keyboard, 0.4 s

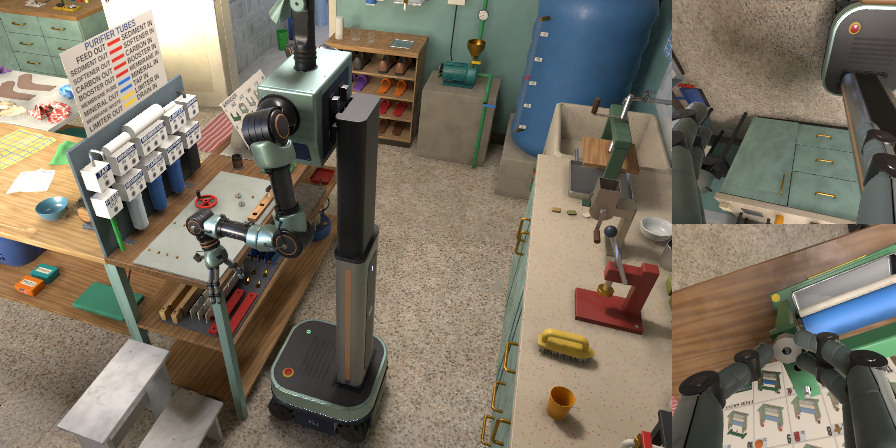R -181 1061 2243, 0 100 0, -54 0 -84, 18, tips 0 -18 146, 12 17 146, -12 18 147. L -357 1216 1211, 29 92 -28, 38 16 91, 126, tips 0 75 145, 12 -74 147, -12 -74 147. Base. Camera 1293, -1 62 78, 100 1 0

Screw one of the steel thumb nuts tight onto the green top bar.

R> d1 s2 e49 x2 index 0 -1 0 middle 0 -1 0
